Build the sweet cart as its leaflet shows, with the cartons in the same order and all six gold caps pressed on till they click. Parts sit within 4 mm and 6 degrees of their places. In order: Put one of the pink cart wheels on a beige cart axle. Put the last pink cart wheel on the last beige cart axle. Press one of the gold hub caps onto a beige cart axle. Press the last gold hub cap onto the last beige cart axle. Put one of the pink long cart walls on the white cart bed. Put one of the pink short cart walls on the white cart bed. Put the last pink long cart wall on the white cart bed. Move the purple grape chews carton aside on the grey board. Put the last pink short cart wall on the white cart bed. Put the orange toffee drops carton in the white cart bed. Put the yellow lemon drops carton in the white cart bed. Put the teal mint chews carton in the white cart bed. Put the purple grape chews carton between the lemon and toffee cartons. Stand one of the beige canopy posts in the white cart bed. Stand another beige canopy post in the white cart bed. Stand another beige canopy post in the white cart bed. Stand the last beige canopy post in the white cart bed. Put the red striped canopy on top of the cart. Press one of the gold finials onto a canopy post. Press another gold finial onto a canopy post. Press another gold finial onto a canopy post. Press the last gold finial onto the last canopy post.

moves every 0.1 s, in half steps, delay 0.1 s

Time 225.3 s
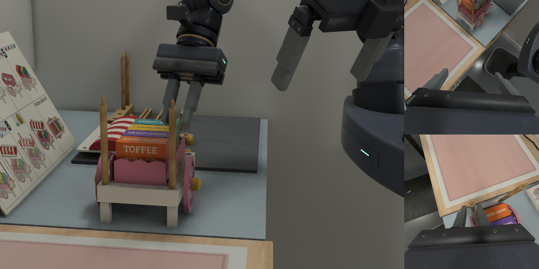C516 R494570497479582447407500537024e542476581 L539539429475588539584500554110e609458453

R499444577500516500500
R492460594500520500500
R485472605500522500500
R482482612500524500500
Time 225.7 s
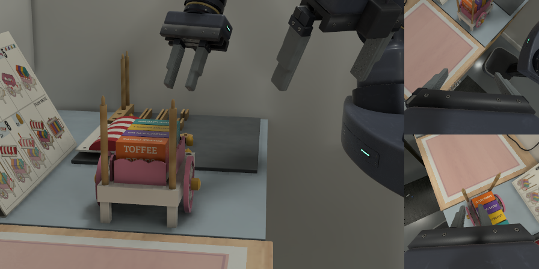C516 R495559510475582449410500544030e553468593 L539540429475588539584500554110e609458453

R481488614500524500500
R480494612500522500500
R479496614500522500500
R478498612500522500500
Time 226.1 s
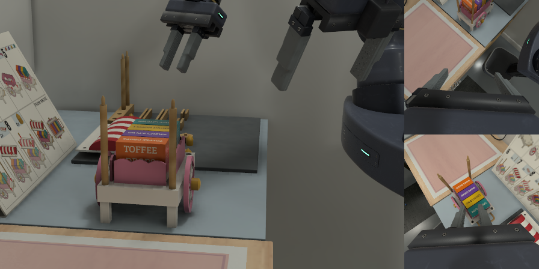C516 R491556534466582454419500559030e562465605 L539539429475588539584500554110e609458453

R478498612502522500500
R478500612502522500500
R476502613500524500500
R476504611500524500500
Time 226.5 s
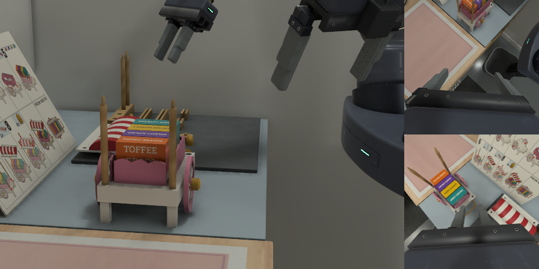C516 R485556561458582461432500573030e568464613 L539539429475588539584500554110e609458453

R478504612500522500500
R478504612500522500500
R477506615500524500500
R477506615500524500500
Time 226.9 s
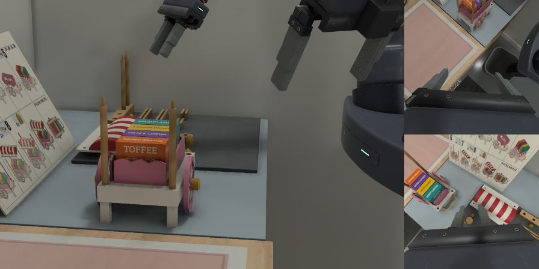C516 R480557586452582469445500584030e572465619 L539539429475588539584500554110e609458453

R476508613500524500500
R476508611500524500500
R476510611502522500500
R476510613502522502500
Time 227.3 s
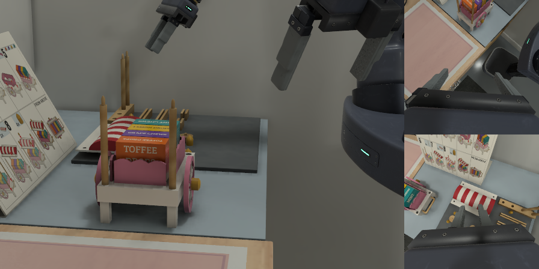C516 R474559610448582477461501592030e571468623 L539539429475589539584500554110e609458453

R476512611500524502500
R474514609500524500500
R472518609500524500500
R470522610500524500500
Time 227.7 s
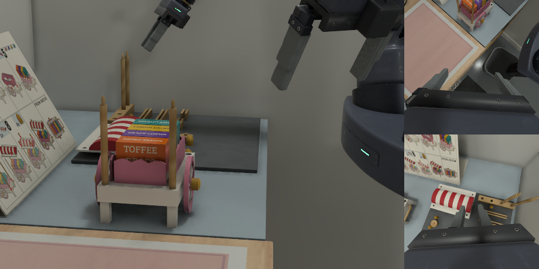C516 R469561631445582486475500597030e567473628 L539539429475589539584500554110e609458453

R471526605500522502500
R470534596502522502500
R468540584502520500500
R472538553500516500500
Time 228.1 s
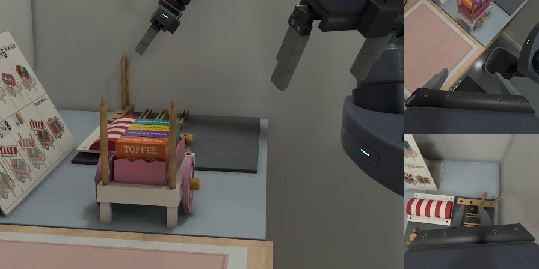C516 R462568657443582497494500600030e559482634 L539539429475589539584500554110e609458453

R482530525500510502500
R493514507
hold
hold
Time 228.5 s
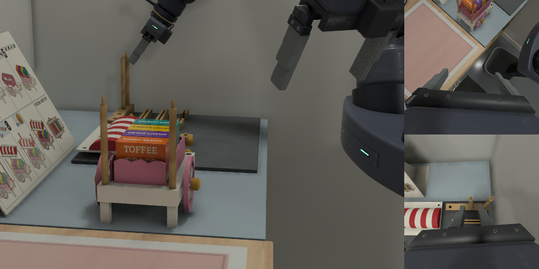C516 R457575665443582501502500600030e554489636 L539539429475589539584500554110e609458453

hold
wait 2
R502498498
hold
R502498498
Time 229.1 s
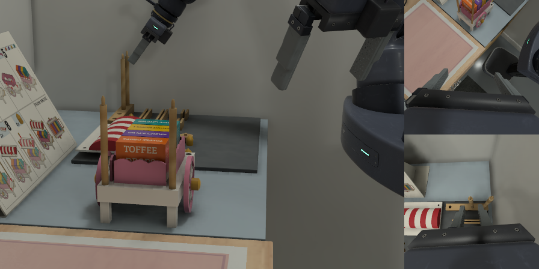C516 R457574665443582501502500600030e554489636 L539539429475589539584500554110e609458453

hold
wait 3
R502498500500502500500
hold
hold
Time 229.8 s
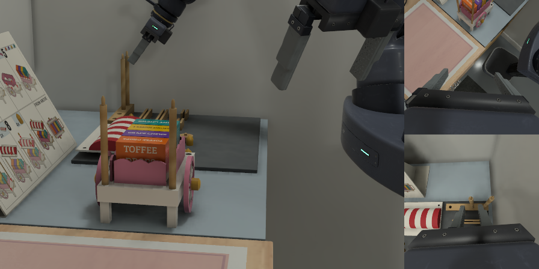C516 R457575664443582501503500600030e554489636 L539539429475589539584500554110e609458453

R494510499
R484524500
R476536502
R476538502
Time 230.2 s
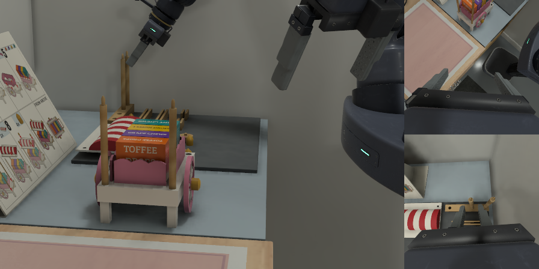C516 R456576664443582502503500600030e552491636 L539539429475589539584500554110e609458453

R480532499
R486522500
R494512499
hold
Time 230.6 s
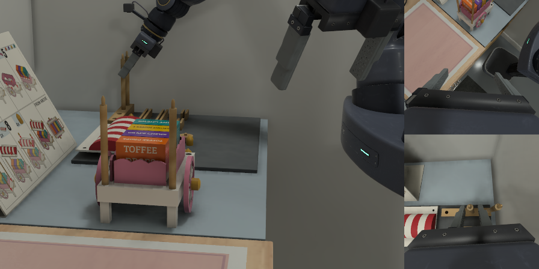C516 R450584665443582502503500600030e547498636 L539539429475589539584500554110e609458453

hold
R502496500500500500470
hold
R502498500
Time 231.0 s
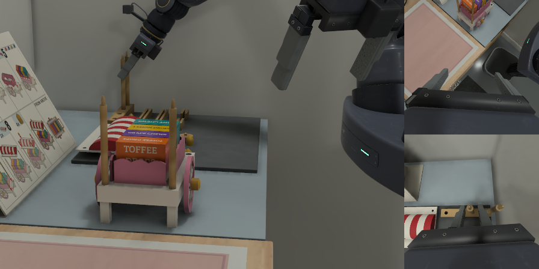C516 R450585665443582502503500600030e547499636 L539539429475589539584500554110e609458453

hold
hold
hold
hold
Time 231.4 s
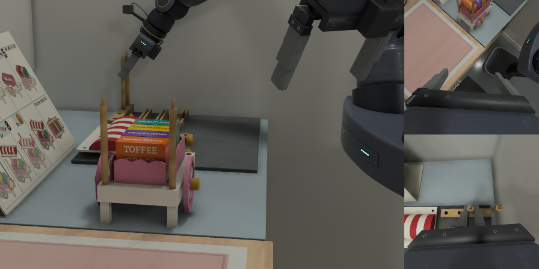C516 R450585665443582502503500600011e547499636 L539539429475589539584500554110e609458453

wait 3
R502484500
R502468500
R502454500
R501444496500498500500
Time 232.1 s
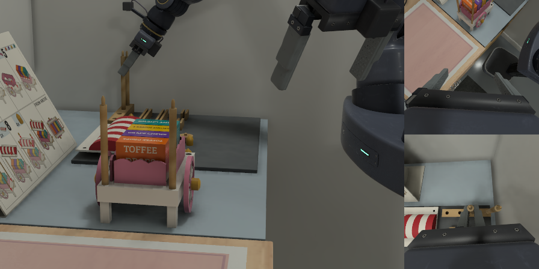C516 R450582665443582501503500600010e547497636 L539539429475589539584500554110e609458453

R505434477500488500500
R509426452500478500500
R513436423500472500500
R516448403500470500500
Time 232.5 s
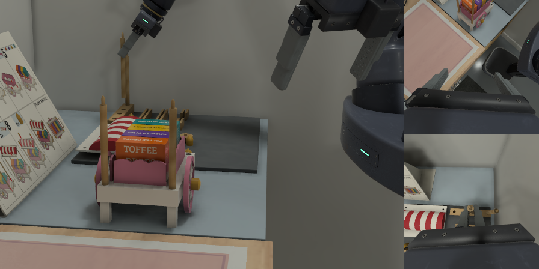C516 R451568660443582497495500600010e551490634 L539539430475589539584500554110e609458453

R518460390500468500500
R519468386500468500500
R519476386500468500500
R519478386500468500500
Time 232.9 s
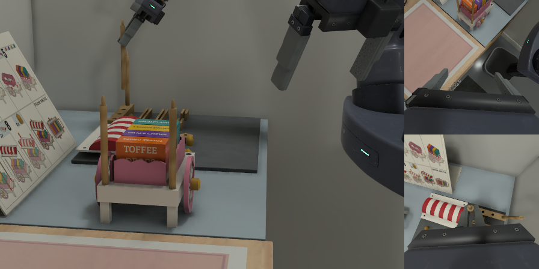C516 R453560640444582486474500597010e557481629 L539539429475589539584500554110e609458453

R521482384498468498500
R521484384498468498500
R521486384500468500500
R521488386500468500500
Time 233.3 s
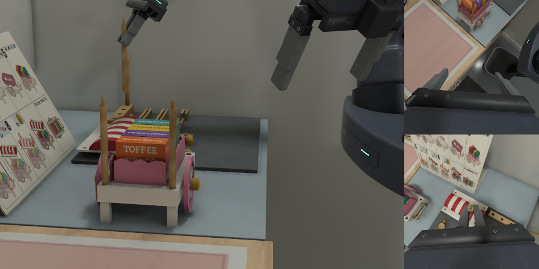C516 R457556615450582473453500588010e559476625 L539539429475589539584500554110e609458453

R521490386500468500500
R521490384500468500500
R522490388500470500500
R524492387498468500500
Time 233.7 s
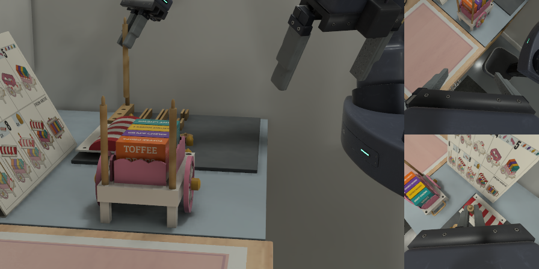C516 R462553586459582461431500572010e558474621 L539539429475589539584500554110e609458453

R523496385498468500500
R521498386500468500500
R522502390500470500500
R521506396500470500500
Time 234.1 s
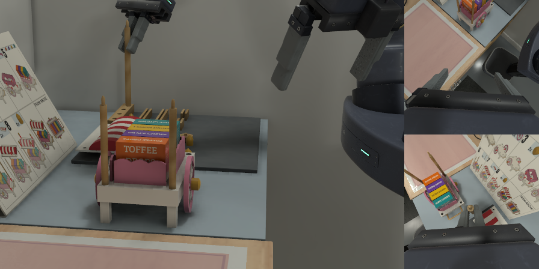C516 R466553562469582452416500554010e553475616 L539539429475589539584500554110e609458453

R517516423500476500500
R513526450498484500500
R507542477498492500500
R503554495
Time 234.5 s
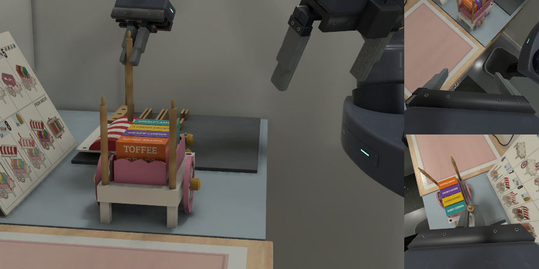C516 R470557544479582447407500538010e546478610 L539540429475589539584500554110e609458453

R502554502
R502540502
R502522502
hold
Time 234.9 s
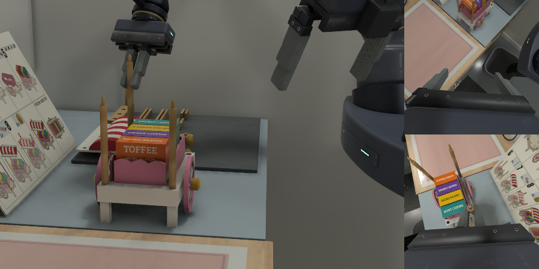C516 R470567543479582447407500537010e542483611 L539539429475589539584500554110e609458453

hold
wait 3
R503500504
hold
hold
